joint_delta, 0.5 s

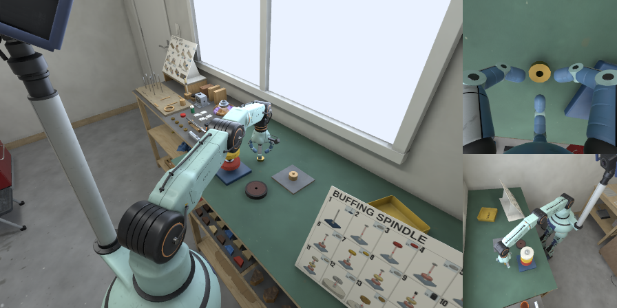R joints -14 74 30 -1 71 -136, 684 174 39, 0 0 -100, -87 49 0, 45, tips 0 -30 133, 26 15 133, -26 15 132. Torso joints 318. Base. Camera -147 -400 824, 58 54 -61, 64 -76 -6

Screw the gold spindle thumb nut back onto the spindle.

R500543461500496500501t500500500i500500500m500500500 B500500500
